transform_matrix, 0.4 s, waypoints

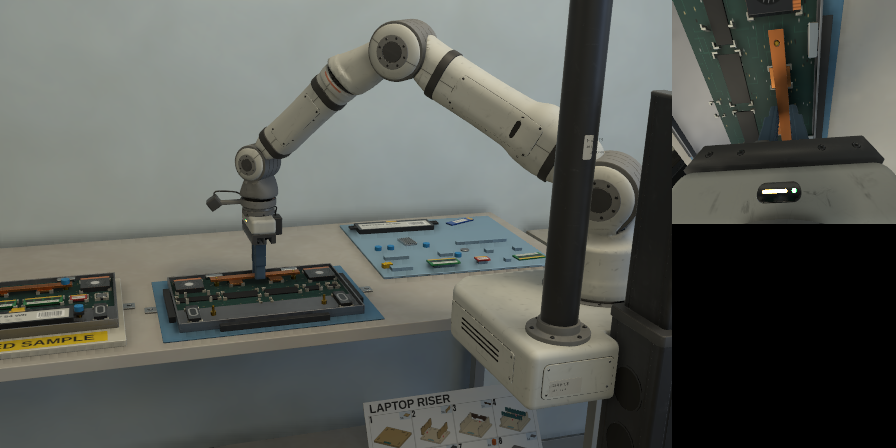R 511 462 856, -1 1 -100, 100 -1 -1, 15. Base. Camera -994 756 1430, 91 -28 -30, -28 -96 1
matrix: 0.006 1.000 -0.008 0.511 1.000 -0.006 0.011 0.462 0.011 -0.008 -1.000 0.856; gripper: 0.015
base: 0.000 0.000 0.000

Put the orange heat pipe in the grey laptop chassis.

matrix: 0.005 1.000 -0.008 0.510 1.000 -0.005 0.012 0.461 0.012 -0.008 -1.000 0.851; gripper: 0.009
